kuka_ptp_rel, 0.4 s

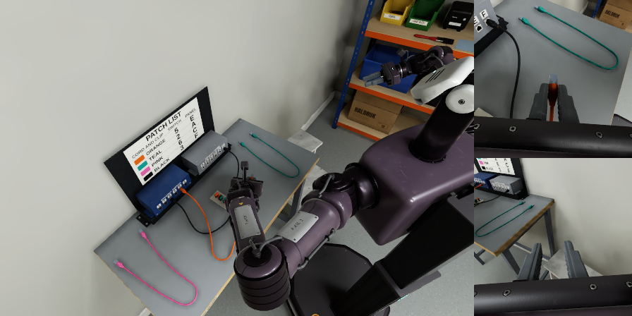R joints 53 69 -36 75 -69 41 -142, 582 -343 234, 41 82 -39, 89 -45 0, 30. L joints 58 122 -88 136 -13 13 -110, 374 330 116, 62 -44 -65, -57 -82 0, 13. Torso joints 730. Base. Camera -181 560 965, 61 -20 -76, -37 -93 -6

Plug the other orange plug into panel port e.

L: PTP_REL {A1 3.39, A2 -7.68, A3 -1.89, A4 0.80, A5 3.08, A6 -20.16, A7 11.24}
L: GRIP(0.0)
